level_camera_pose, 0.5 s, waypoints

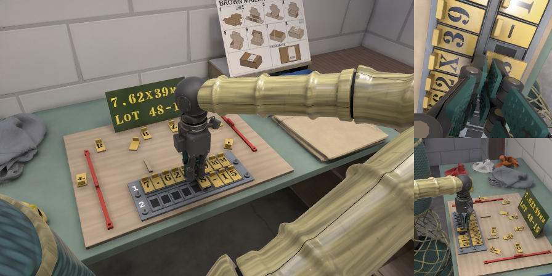R -22 568 588, 0 100 0, 45 0 -90, 5. Base. Camera 632, 1 61 79, 100 -2 0
R495642397500600500545500410005 B500500500

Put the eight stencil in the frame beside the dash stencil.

R497645398500600500545500410000
